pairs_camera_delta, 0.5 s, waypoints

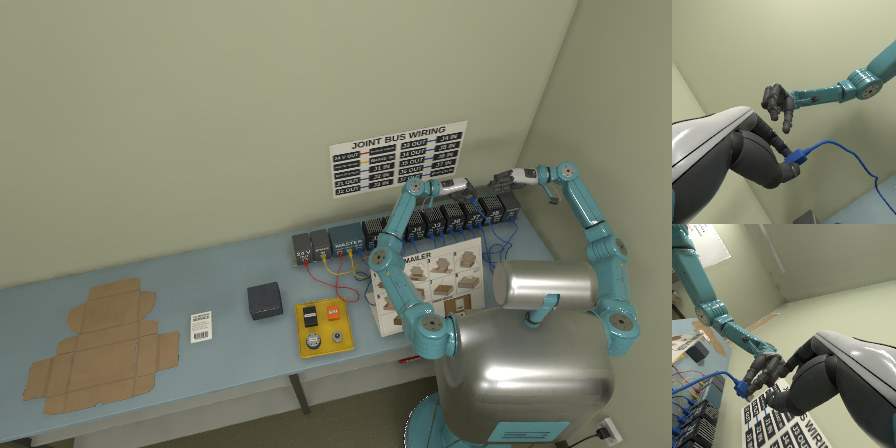R 542 -126 1438, -69 30 66, -72 -31 -62, 14, tips 15 26 124, 15 67 125, 7 44 74. L 481 -91 1483, 75 41 51, -65 58 48, 3, tips 15 -33 124, 16 -56 125, 7 -45 63. Base. Camera 1492, -5 -63 -78

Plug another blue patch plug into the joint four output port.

R: position x=-39 y=+41 z=+25 rotation rx=-0.8 ry=+1.0 rz=+1.7 grip=+1 thumb thumb_x=+0 thumb_y=-1 thumb_z=+0 index index_x=+0 index_y=+0 index_z=+0 middle middle_x=+0 middle_y=+0 middle_z=-1 | L: position x=+0 y=+0 z=+0 grip=-3 thumb thumb_x=+3 thumb_y=-18 thumb_z=-6 index index_x=+3 index_y=+17 index_z=-7 middle middle_x=+0 middle_y=+0 middle_z=+0 | base forward=+0 left=+0 turn_left=+0.0
